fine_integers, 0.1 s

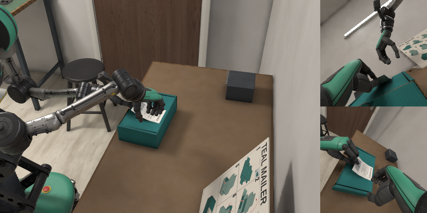R 655 -56 141, 0 -1 -100, 50 86 -1, 34, tips 15 23 124, 21 71 125, 4 72 125, -13 72 121, -27 74 109. L 606 45 104, 85 -25 -47, -47 5 -88, 0, tips 15 -41 124, 16 -53 126, 7 -44 67, -10 -42 59, -22 -40 54. Base. Camera 777 -900 861, -7 78 -63, 100 7 -2
65460,-5591,14122,8212,30319,-231,3383,1484,2282,12412,2097,7143,12523,408,7188,12517,-1250,7217,12145,-2721,7392,10917,60640,4499,10447,-14395,17706,-11370,0,1545,-4131,12404,1644,-5271,12550,654,-4361,6665,-964,-4167,5902,-2153,-4038,5362,0,0,0

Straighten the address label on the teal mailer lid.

65796,-4299,13680,8080,30356,-232,3425,1495,2207,12424,2117,7097,12484,437,7177,12528,-1252,7299,12147,-2724,7446,10924,60364,4496,10507,-14388,17708,-11367,0,1692,-4645,12237,1715,-4686,12334,650,-4360,6707,-972,-4147,5909,-2120,-4037,5399,4,-7,-1
